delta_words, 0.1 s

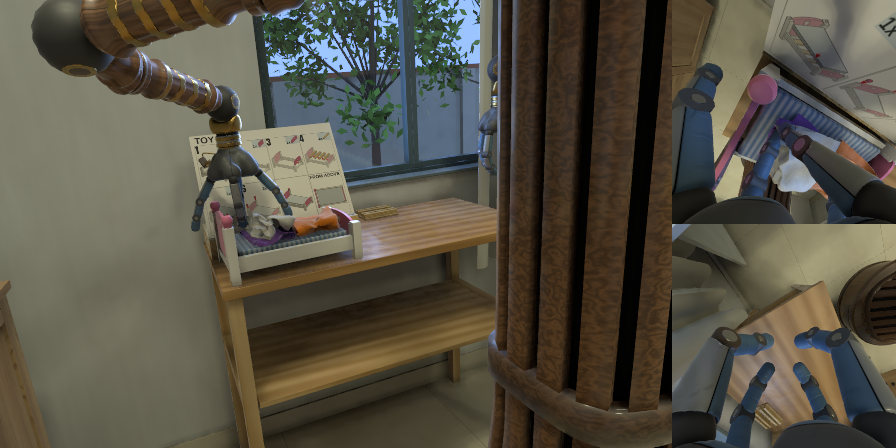R 476 235 1358, 0 100 0, -81 0 -59, 48, tips 0 -34 179, 34 0 178, 0 34 178, -34 0 178. L -259 266 1109, 3 100 2, -16 -1 99, 0, tips 0 3 181, 116 0 177, -1 -12 181, -115 0 177. Base. Camera 1144, -2 26 97, 100 8 0

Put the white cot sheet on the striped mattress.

R right 0 open 1t500500500i500500500m500501500r500500500 L left 1 down 1 away 2 cw 1 open 1t500485491i500500500m500524485r499500500 B500500500
